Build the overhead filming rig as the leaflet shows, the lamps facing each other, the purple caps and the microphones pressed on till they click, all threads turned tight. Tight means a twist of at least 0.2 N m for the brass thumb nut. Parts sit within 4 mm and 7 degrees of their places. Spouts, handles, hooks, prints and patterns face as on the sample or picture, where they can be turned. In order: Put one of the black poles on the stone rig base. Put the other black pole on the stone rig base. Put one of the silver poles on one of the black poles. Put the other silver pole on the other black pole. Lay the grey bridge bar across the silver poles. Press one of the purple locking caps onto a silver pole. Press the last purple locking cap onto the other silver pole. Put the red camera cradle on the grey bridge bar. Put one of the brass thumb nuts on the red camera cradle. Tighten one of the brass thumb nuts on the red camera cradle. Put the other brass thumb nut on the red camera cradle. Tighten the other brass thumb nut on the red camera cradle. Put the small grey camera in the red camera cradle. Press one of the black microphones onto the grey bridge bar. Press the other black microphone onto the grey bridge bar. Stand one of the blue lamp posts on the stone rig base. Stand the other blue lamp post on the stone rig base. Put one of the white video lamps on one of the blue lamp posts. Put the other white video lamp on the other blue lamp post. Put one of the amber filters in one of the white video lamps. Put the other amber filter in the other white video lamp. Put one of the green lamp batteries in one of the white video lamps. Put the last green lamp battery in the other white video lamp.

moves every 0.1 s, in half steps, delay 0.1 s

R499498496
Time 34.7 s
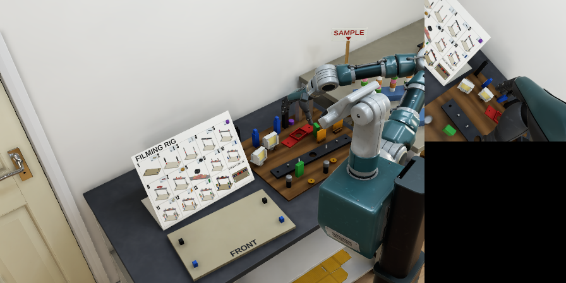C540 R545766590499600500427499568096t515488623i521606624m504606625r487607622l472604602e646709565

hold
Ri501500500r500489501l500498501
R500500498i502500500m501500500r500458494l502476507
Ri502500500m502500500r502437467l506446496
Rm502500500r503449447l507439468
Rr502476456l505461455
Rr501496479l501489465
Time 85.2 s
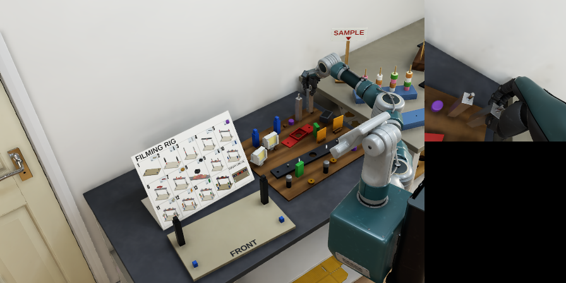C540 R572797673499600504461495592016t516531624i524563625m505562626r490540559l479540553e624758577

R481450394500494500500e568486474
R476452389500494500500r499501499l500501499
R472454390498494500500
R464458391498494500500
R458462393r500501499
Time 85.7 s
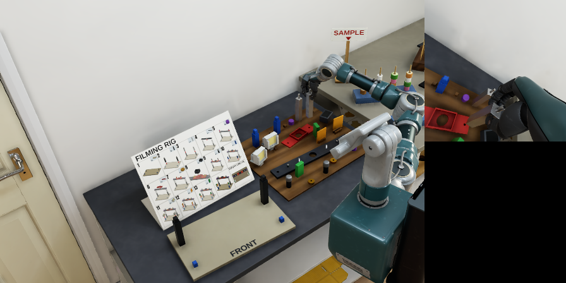C540 R567785648498600505457495590016t516531624i524563625m505562626r490541557l478542551e641756571

R452464392498496500500
R448466393498496500500
R444470396498496500500
R441472397
R437474398500496500500e468484514
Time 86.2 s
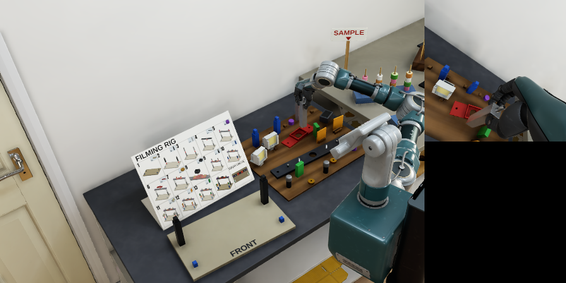C540 R556777622497600505454495588016t516531624i524562625m505562626r490542556l478542551e643755570

R437476398e462480515
R437476400e455478517
R437478400498498499500e445472517
R437476400
R437478398
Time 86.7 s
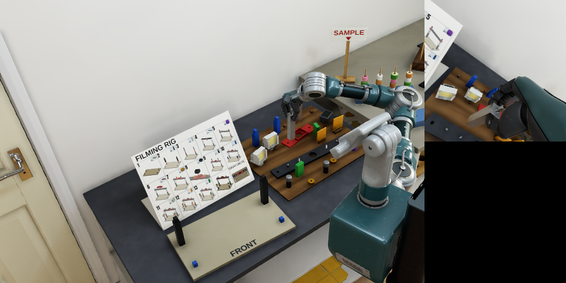C540 R540771597497600505452495588016t516531624i524562625m505562626r490542556l478542551e632750574

R439478397
R439480399
R439480399500502500500e413462504
R439480397e407458499
R439482397500504500500e404456492
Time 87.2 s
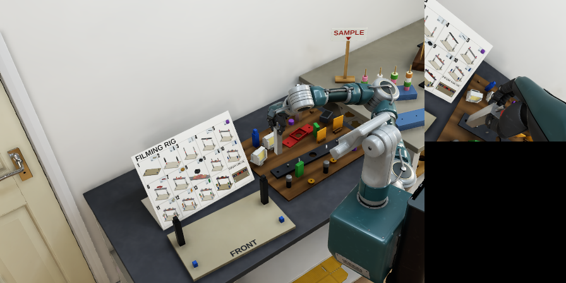C540 R525766572498600504452495588016t516531624i524562625m505562626r490542556l478542551e612742577

R441484399e413440480
R448490412e431430469
R461492431500502500500e450440471
R475504457
R489518480
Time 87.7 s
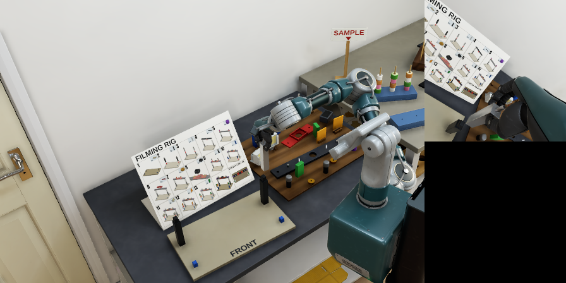C540 R511763549498600504454495589016t516531624i524562625m505562626r490542556l478542551e592727571

R497522495
R500512498
R501502496
hold
hold
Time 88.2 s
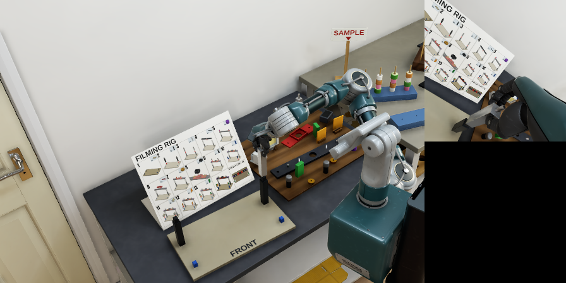C540 R509766547498600504454496589016t516531624i524562625m505562626r490542556l478542551e589727571

R500498498
Rt501524491r500501499
R500498498
R500500498
hold
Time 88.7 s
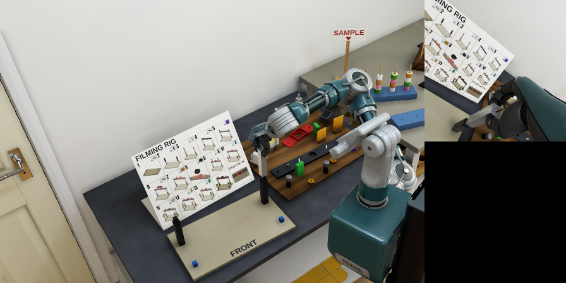C540 R509766547498600504454496589016t515531624i524562625m505562626r490543556l478542551e589727571

R500498498
R500498498
hold
R500500498500498500500
R501502496502494501500
R501506496502490501500
R501510496502492500500
